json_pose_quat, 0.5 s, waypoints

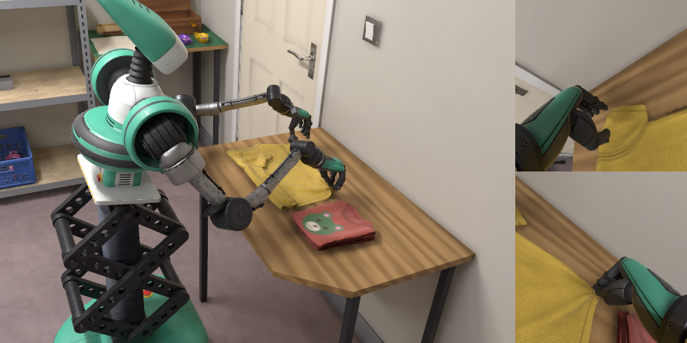R 657 -156 805, 19 0 -98, 98 2 19, 0, tips 14 45 124, 22 50 126, 2 51 126, -12 47 122, -27 49 109. L 708 148 832, 13 1 -99, -99 -11 -13, 37, tips 11 -19 122, 25 -70 129, 2 -72 127, -13 -71 122, -28 -73 110. Base. Camera -309 -1483 1799, 39 76 -51, 90 -43 5
{"right": {"position": [0.657, -0.156, 0.805], "rotation": [0.069, 0.698, 0.709, 0.067], "gripper": 0.000, "thumb": [0.014, 0.045, 0.124], "index": [0.022, 0.050, 0.126], "middle": [0.002, 0.051, 0.126], "ring": [-0.012, 0.047, 0.122], "little": [-0.027, 0.049, 0.109]}, "left": {"position": [0.708, 0.148, 0.832], "rotation": [0.047, -0.744, 0.665, -0.045], "gripper": 0.037, "thumb": [0.011, -0.019, 0.122], "index": [0.025, -0.070, 0.129], "middle": [0.002, -0.072, 0.127], "ring": [-0.013, -0.071, 0.122], "little": [-0.028, -0.073, 0.110]}, "base": [0.000, 0.000, 0.000]}

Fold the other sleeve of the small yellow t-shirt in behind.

{"right": {"thumb": [0.021, 0.084, 0.098], "index": [0.018, 0.025, 0.112], "middle": [0.005, 0.037, 0.119]}, "left": {"position": [0.719, 0.146, 0.799], "rotation": [0.018, -0.710, 0.704, -0.007], "gripper": 0.043, "thumb": [0.013, -0.018, 0.123], "index": [0.022, -0.077, 0.127], "middle": [0.004, -0.075, 0.125], "ring": [-0.012, -0.074, 0.121], "little": [-0.028, -0.076, 0.109]}}
